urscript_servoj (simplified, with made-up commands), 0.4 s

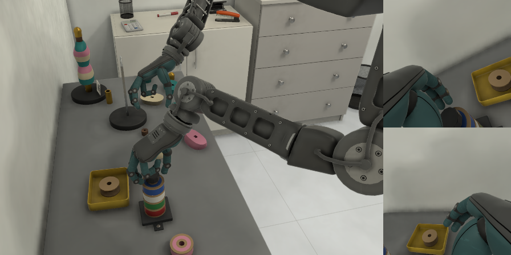R joints -7 63 -48 126 -16 -33 118, 363 -155 200, 16 63 -76, 97 -24 0, 68, tips 15 5 125, 24 88 125, 6 88 125, -10 40 66. L joints 13 22 -59 104 -13 -77 72, 415 46 136, 1 -1 -100, -99 -14 0, 45, tips 15 -17 124, 23 -77 125, 7 -77 126, -10 -40 66. Torso joints 577. Base. Camera 517 650 702, -26 -77 -58, -95 31 0
right: servoj([-0.1185, 1.0927, -0.8326, 2.1957, -0.2851, -0.5687, 2.0650])
right: rq_move(74)
right: set_thumb([0.015, 0.005, 0.125])
right: set_index([0.024, 0.088, 0.125])
right: set_middle([0.006, 0.088, 0.125])
right: set_ring([-0.010, 0.040, 0.066])
left: servoj([0.2205, 0.3918, -1.0369, 1.8237, -0.2204, -1.3515, 1.2544])
left: rq_move(135)
left: set_thumb([0.015, -0.017, 0.124])
left: set_index([0.023, -0.077, 0.125])
left: set_middle([0.007, -0.077, 0.126])
left: set_ring([-0.010, -0.040, 0.066])
set_torso([0.577])
set_base([0.000, 0.000, 0.0000])

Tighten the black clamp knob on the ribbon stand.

right: servoj([-0.1199, 1.0942, -0.8314, 2.1974, -0.2857, -0.5685, 2.0665])
right: rq_move(73)
right: set_thumb([0.015, 0.005, 0.124])
right: set_index([0.024, 0.089, 0.125])
right: set_middle([0.006, 0.089, 0.125])
right: set_ring([-0.010, 0.040, 0.065])
left: servoj([0.1753, 0.0242, -0.8713, 1.5527, -0.4873, -1.8120, 1.7750])
left: set_index([0.023, -0.078, 0.125])
left: set_middle([0.006, -0.078, 0.126])
